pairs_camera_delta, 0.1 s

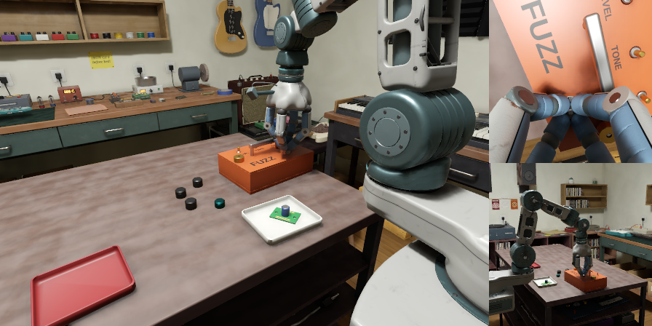R 109 -54 732, 0 90 44, 46 -39 80, 9, tips 0 -14 157, 14 0 157, 0 14 157, -14 0 157. Base. Camera 1222, -3 -91 -41

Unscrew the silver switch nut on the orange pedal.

position x=+0 y=+0 z=+0 rotation rx=-0.4 ry=+27.7 rz=+13.4 grip=+1 thumb thumb_x=+0 thumb_y=+0 thumb_z=+1 index index_x=+0 index_y=+0 index_z=+1 middle middle_x=+0 middle_y=+0 middle_z=+1 ring ring_x=+0 ring_y=+0 ring_z=+0 | base forward=+0 left=+0 turn_left=+0.0
